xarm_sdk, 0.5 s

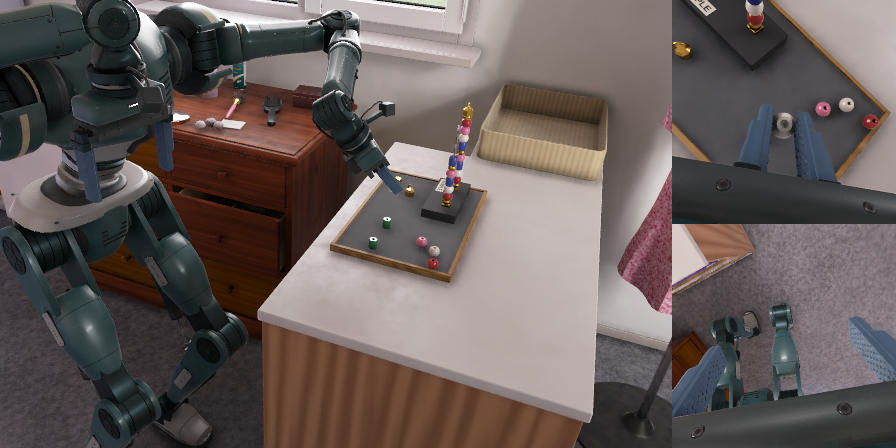R 362 -205 301, 0 0 -100, 0 -100 0, 110. L 494 318 123, 45 46 -77, 72 -70 1, 20. Base. Camera 991 -664 685, -46 72 -52, 82 56 5
right.set_servo_cartesian([362.4, -204.7, 301.5, 180.0, 0.0, 0.0])
right.set_gripper_position(850)
left.set_servo_cartesian([494.0, 317.7, 123.4, 179.5, -39.9, 46.2])
left.set_gripper_position(157)
base.move(0.0, 0.0, 0.0)

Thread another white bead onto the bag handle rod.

right.set_servo_cartesian([362.8, -204.7, 301.5, 180.0, 0.0, 0.0])
left.set_servo_cartesian([527.0, 393.6, 207.7, 179.5, -40.0, 46.3])
left.set_gripper_position(0)
base.move(0.0, 0.1, 0.0)
